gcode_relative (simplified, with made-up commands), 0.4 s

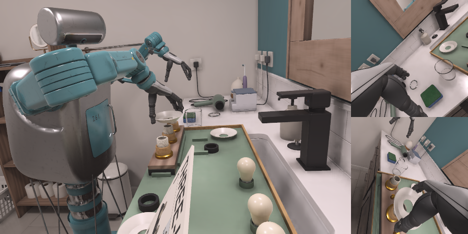R 414 -68 148, 0 0 -100, 69 72 0, 96, tips 15 3 126, 22 116 118, 4 117 120. L 428 333 226, 0 0 -100, -100 0 0, 96, tips 15 12 123, 21 -106 124, 4 -106 125. Base. Camera 567 -836 368, -14 95 -28, 99 11 -9

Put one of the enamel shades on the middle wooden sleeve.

T1 G91 G1 X-1.5 Y0.7 Z-9.6 A0.1 B0.0 C-0.3 S83.9
